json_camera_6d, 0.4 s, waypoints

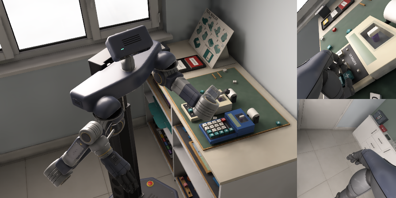R -96 314 1367, 8 78 62, 80 32 -50, 96, tips 15 -12 123, 21 106 124, 4 106 125, -13 107 122, -28 104 102. L 338 61 2071, 8 78 62, 29 58 -76, 8, tips 19 -30 108, 18 -61 108, 7 -45 63, -10 -43 56, -22 -41 51. Base. Camera 1406, -7 -78 -62
{"right": {"position": [-0.096, 0.314, 1.367], "rotation": [0.593, -0.534, 0.602, 0.801, 0.322, -0.504], "gripper": 0.096, "thumb": [0.015, -0.012, 0.123], "index": [0.021, 0.106, 0.124], "middle": [0.004, 0.106, 0.125], "ring": [-0.013, 0.107, 0.122], "little": [-0.028, 0.104, 0.102]}, "left": {"position": [0.338, 0.061, 2.071], "rotation": [0.954, -0.238, 0.180, 0.288, 0.581, -0.761], "gripper": 0.008, "thumb": [0.019, -0.030, 0.108], "index": [0.018, -0.061, 0.108], "middle": [0.007, -0.045, 0.063], "ring": [-0.010, -0.043, 0.056], "little": [-0.022, -0.041, 0.051]}, "base": [0.000, 0.000, 0.000]}

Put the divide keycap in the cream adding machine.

{"right": {"position": [-0.096, 0.314, 1.367], "rotation": [0.593, -0.534, 0.603, 0.802, 0.322, -0.504], "gripper": 0.096, "thumb": [0.015, -0.012, 0.123], "index": [0.021, 0.106, 0.124], "middle": [0.004, 0.106, 0.125], "ring": [-0.013, 0.107, 0.122], "little": [-0.028, 0.104, 0.102]}, "left": {"position": [0.337, 0.060, 2.069], "rotation": [0.954, -0.236, 0.183, 0.289, 0.578, -0.763], "gripper": 0.007, "thumb": [0.019, -0.029, 0.108], "index": [0.018, -0.062, 0.108], "middle": [0.007, -0.045, 0.062], "ring": [-0.010, -0.043, 0.056], "little": [-0.022, -0.041, 0.051]}, "base": [0.000, 0.000, 0.000]}
